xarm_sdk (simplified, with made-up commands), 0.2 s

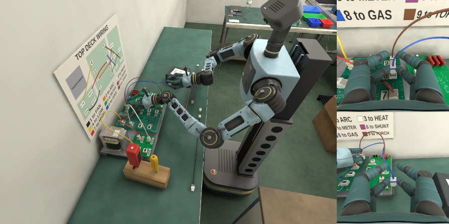R 526 -42 133, 97 -1 -26, -2 -100 -3, 17, tips 19 -17 131, 19 16 131, -19 13 130, -19 -11 131. L 707 138 96, 94 -3 -35, -3 -100 -2, 17, tips 19 16 131, 19 -16 130, -19 -11 130, -19 13 131. Base. Camera 371 840 822, 13 -67 -73, -98 -18 0
right.set_servo_cartesian([525.9, -42.1, 133.3, -174.3, -75.0, -6.6])
right.set_gripper_position(132)
right.move_thumb(18.9, -17.0, 131.0)
right.move_index(18.6, 16.5, 130.8)
right.move_middle(-18.6, 13.0, 130.4)
right.move_ring(-18.6, -11.0, 130.6)
left.set_servo_cartesian([706.7, 137.7, 95.9, -177.5, -69.6, -4.2])
left.set_gripper_position(126)
left.move_thumb(18.6, 16.4, 130.8)
left.move_index(18.6, -16.3, 130.4)
left.move_middle(-18.6, -11.4, 130.5)
left.move_ring(-18.6, 12.5, 130.9)
base.move(0.0, 0.0, 0.0)

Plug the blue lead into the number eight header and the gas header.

right.set_servo_cartesian([526.0, -42.3, 133.2, -174.3, -75.0, -6.6])
right.set_gripper_position(131)
right.move_middle(-18.6, -28.1, 98.7)
right.move_ring(-18.6, 30.3, 97.8)
left.set_servo_cartesian([708.9, 138.0, 91.6, -177.6, -69.6, -4.2])
left.set_gripper_position(128)
left.move_thumb(18.6, 16.5, 130.8)
left.move_middle(-18.6, 29.8, 97.2)
left.move_ring(-18.6, -29.9, 97.7)
base.move(-0.1, 0.0, 0.0)
